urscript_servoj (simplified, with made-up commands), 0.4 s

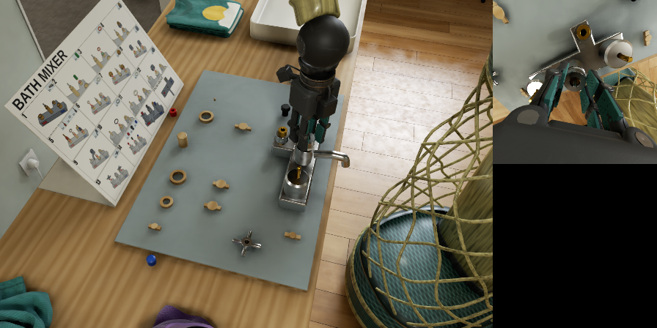R joints 115 27 39 127 -94 -47 164, 542 -95 131, 0 -1 -100, -96 -28 0, 32. Torso joints 816. Camera 845 462 797, -18 -60 -78, -96 29 0
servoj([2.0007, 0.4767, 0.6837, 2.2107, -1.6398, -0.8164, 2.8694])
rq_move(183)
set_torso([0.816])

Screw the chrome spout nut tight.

servoj([2.0006, 0.4760, 0.6836, 2.2115, -1.6407, -0.8156, 2.8740])
rq_move(155)
